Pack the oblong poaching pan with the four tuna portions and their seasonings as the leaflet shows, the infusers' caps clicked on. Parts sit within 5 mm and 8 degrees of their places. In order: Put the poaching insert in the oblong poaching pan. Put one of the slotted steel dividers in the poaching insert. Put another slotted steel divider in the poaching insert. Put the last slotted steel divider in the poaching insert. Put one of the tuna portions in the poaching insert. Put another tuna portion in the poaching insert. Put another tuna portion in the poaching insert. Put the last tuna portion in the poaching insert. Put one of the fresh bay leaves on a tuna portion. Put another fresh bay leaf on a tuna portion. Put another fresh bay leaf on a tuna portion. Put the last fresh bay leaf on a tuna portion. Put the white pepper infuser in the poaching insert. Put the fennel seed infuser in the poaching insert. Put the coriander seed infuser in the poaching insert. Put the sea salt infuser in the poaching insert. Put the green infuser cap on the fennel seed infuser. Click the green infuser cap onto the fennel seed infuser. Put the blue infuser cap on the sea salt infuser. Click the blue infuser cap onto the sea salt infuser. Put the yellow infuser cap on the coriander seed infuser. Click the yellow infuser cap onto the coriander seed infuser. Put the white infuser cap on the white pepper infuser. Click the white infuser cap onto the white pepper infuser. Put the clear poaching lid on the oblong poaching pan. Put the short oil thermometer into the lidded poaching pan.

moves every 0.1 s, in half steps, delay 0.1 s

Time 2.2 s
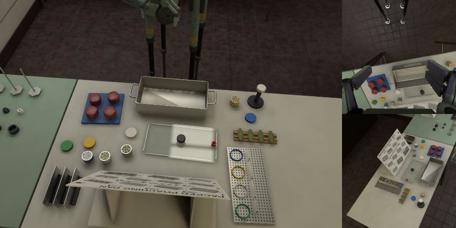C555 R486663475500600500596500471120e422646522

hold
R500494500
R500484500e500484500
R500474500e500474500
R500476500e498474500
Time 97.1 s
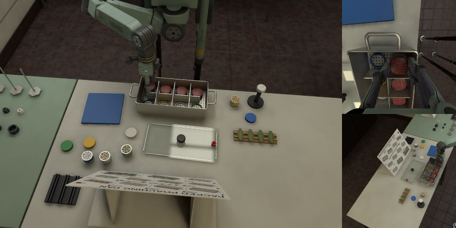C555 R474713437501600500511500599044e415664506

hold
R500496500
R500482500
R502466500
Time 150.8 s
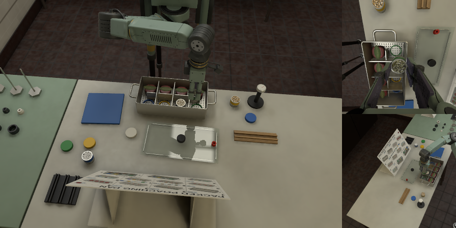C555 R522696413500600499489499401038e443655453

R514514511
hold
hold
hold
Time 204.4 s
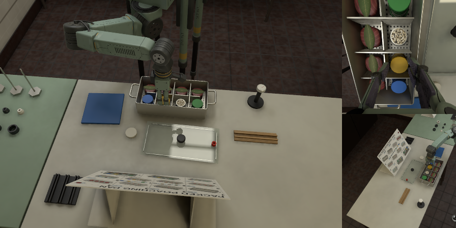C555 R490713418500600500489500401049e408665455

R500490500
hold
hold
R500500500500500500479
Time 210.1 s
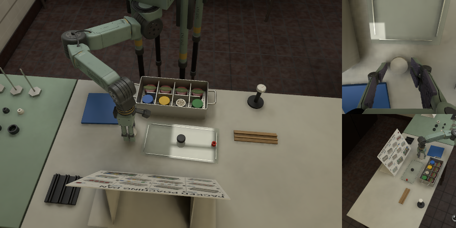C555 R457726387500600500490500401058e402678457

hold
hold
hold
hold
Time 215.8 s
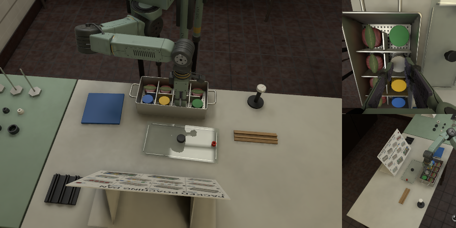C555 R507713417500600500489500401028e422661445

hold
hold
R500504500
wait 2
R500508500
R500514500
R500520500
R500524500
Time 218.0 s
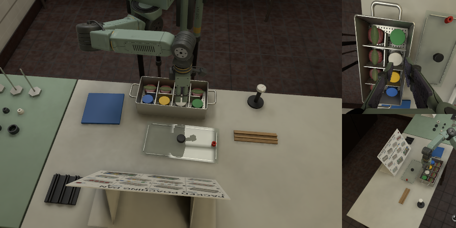C555 R507701411500600500507500400033e425659444

R502484436500462500500
R499494434500462500500
R499504432498462500500
R501512434498464500500
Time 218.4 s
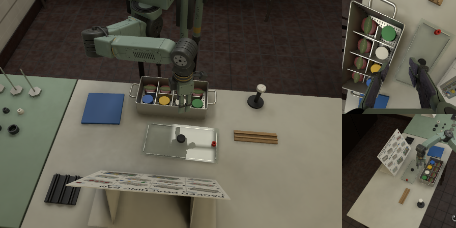C555 R507699398501600501533501406050e431662440

R502522436498464502500
R500528440498464502500
R500534442498462500500
R500540446498464498500
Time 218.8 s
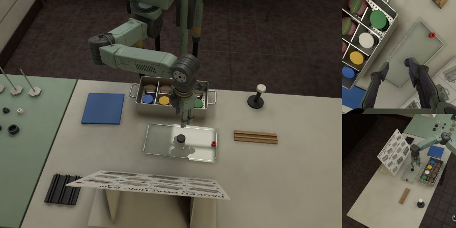C555 R507704385500600501557501418050e436667435

R501542454498466500500
R500540466498470500500
R500532478500476500500
R501522490500486500500
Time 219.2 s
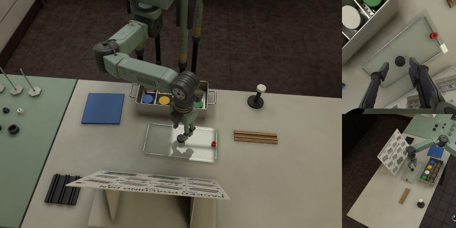C555 R507712377500600501573500432050e439672432

R500510496498494500500
R500502500498498500500
hold
R500500500
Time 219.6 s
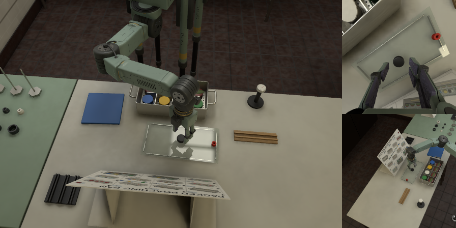C555 R507713377500600500575500434050e439673432

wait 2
R498516500
R498530500500498500500
R498540500
R500538500
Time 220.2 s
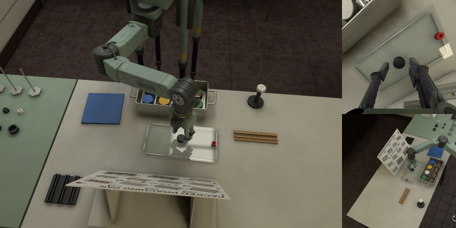C555 R507718377500600500575500434050e438675432

R502530500
R500520500
hold
hold
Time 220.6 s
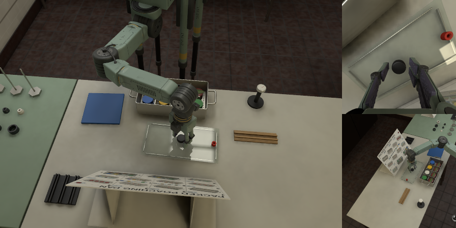C555 R507723377500600500576500434050e437678432

hold
R500500500500500500478
hold
hold
hold
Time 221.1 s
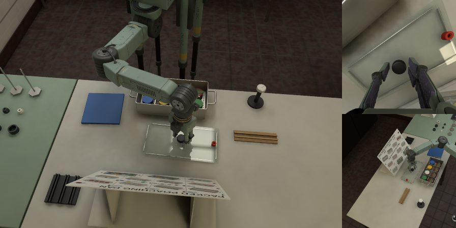C555 R507723377500600500576500434040e437678432

hold
hold
hold
R500500500500500500494
hold
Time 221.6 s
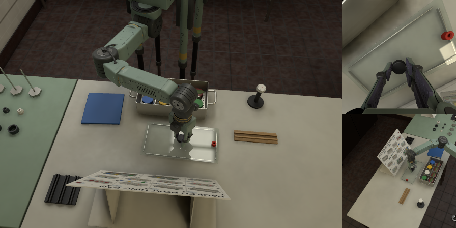C555 R507723377500600500575500434033e437678432

hold
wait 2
R500480500
R500458500500502500500
R502432500500512500500
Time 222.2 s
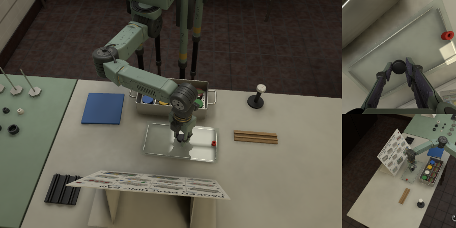C555 R507719377500600500575500434033e437676432

R500418502500524500500
R498410500500534500500
R492410499500538500500
R490412497500540500500
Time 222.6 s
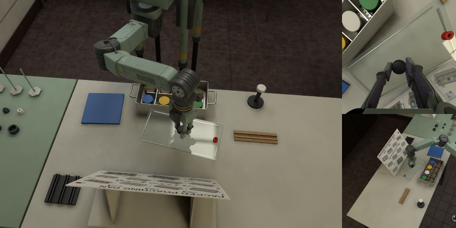C555 R506705377500600500562500422033e440669433

R486414497500540500500
R478420496500540500500
R469424492498538500500
R453434487498536500500
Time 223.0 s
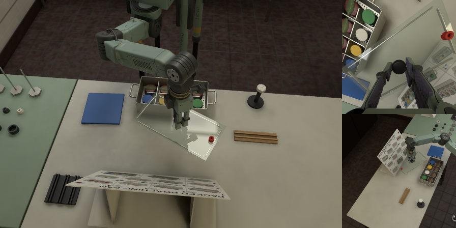C555 R502686376500600500534500406032e443658436

R437446486500534500500
R415462488500536500500
R403474493500538500500
R392480500500540500500
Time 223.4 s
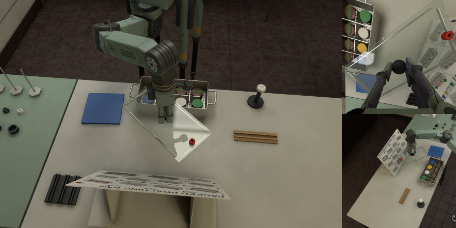C555 R486677373500600500508500400032e438653441

R394486507500538500500
R395490511500540502500
R395492515500540502500
R399494517500540500500e446504534
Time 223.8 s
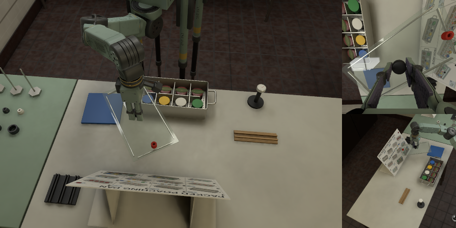C555 R464675375500600500480500402032e426652448

R405494521500540500500e448504536
R417496524502538500500
R434496529502538500500
R452496533500538500500
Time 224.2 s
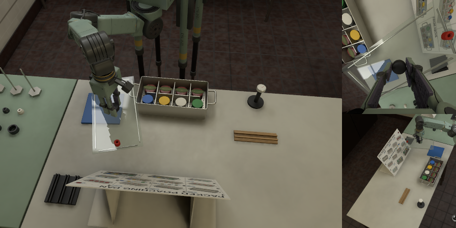C555 R447674380500600500454500411032e416653455

R468496536500540500500
R487496543500540500500
R505496548500538500500
R528496552502538500500
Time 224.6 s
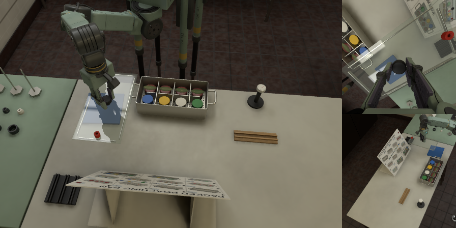C555 R443674389500600499431500428032e409651464

R544496557502538500500
R562496562502538500500
R573498563500538500500
R578500559500540500500e501490510
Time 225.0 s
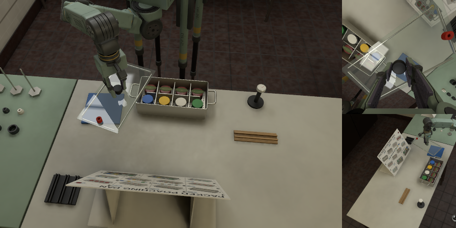C555 R455674401500600500414500449032e408646470

R576504557502540500500e502500498
R572508549502538498500e503510486
R567510543500538498500e505504490
R561512538500538500500e507500489
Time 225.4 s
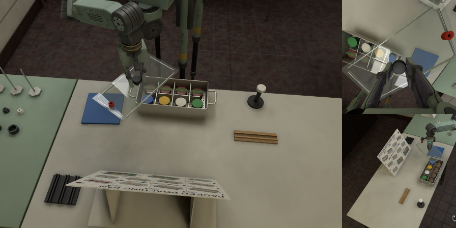C555 R469675411500600500403500476032e408647469

R559516536500540500500e509504483
R554518532502540498500e509510479
R550520527502540498500e508516475
R546520523500540500500e510512475
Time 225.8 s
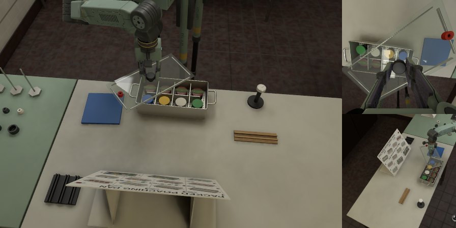C555 R481679418500600500400500504032e410648466

R544522521500538500500e510516471
R543524519500540500500e511506479
R541528517500540500500e513508479
R539526517500540500500e513510479
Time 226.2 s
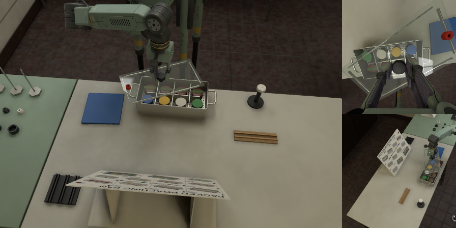C555 R490685422499600500405500532032e413649461

R539526517500540498500e513506483
R537528515500538498500e515504483
R533528514500536500500e513510479
R525524510500528500500e511510481
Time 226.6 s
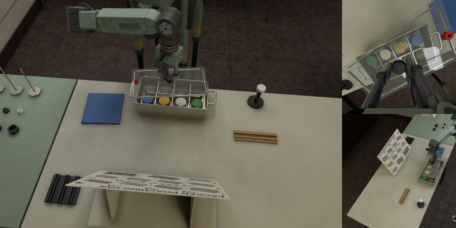C555 R497691425500600500418500557032e415651457

R514518505500518500500
R504508504500508500500
R502502502
R500498500
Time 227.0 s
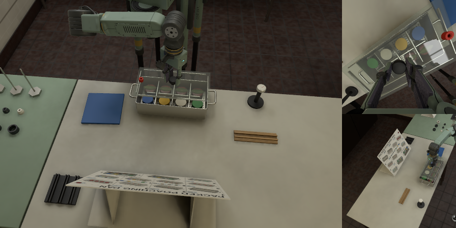C555 R499693426500600500423500564032e416652456

hold
hold
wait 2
R500518500e497526486
R502538500e494546474
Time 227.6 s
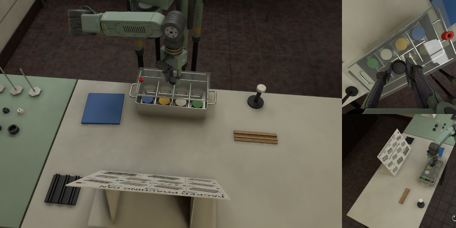C555 R499694426500600500423500564032e416653455

R502552500e492548476
R500548502e491530489
R500538502
R500524500
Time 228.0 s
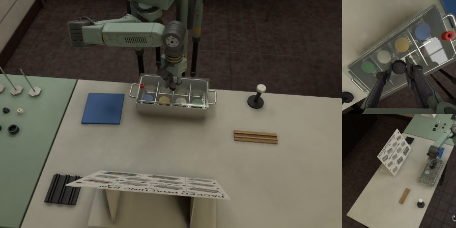C555 R499704426500600500423500564033e414660452

R500512500502502500500
hold
hold
R496504500
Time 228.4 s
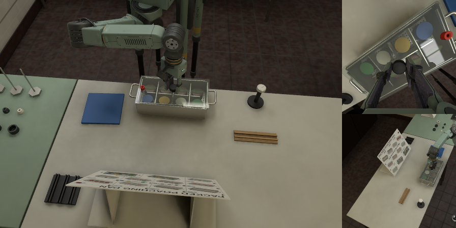C555 R499705426500600500423500564033e414661452

R494502500
R494502498
R496502496500500500500
R502498494
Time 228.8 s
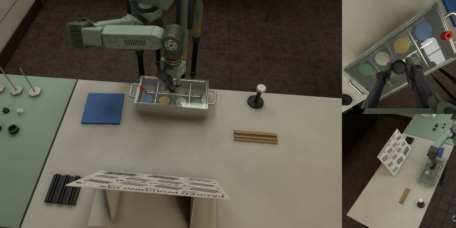C555 R499706426500600501424499564033e414661452

R508498495
R510498499
R510498503
R507498508
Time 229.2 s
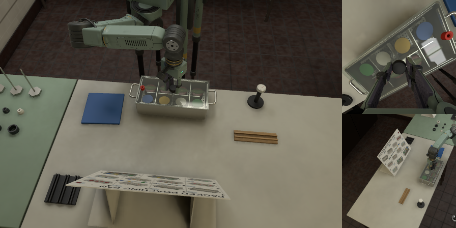C555 R499706426499600500423499564032e415661451

R505498510
R499496508
R494496504
R492498503
